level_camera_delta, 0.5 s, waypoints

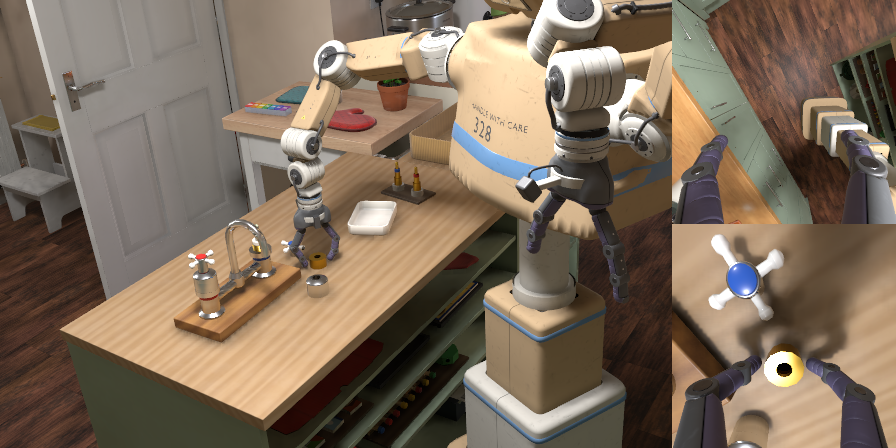R -148 996 1782, 0 100 0, 93 0 37, 51, tips 0 -34 145, 0 33 146. L 240 532 876, -2 100 -1, -49 0 87, 126, tips 0 75 146, 0 -74 147. Base. Camera 1015, -5 45 89, 99 10 0

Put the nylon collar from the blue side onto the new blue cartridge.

R486401493500506500501t500500500i500501500 L500500500 B500500500
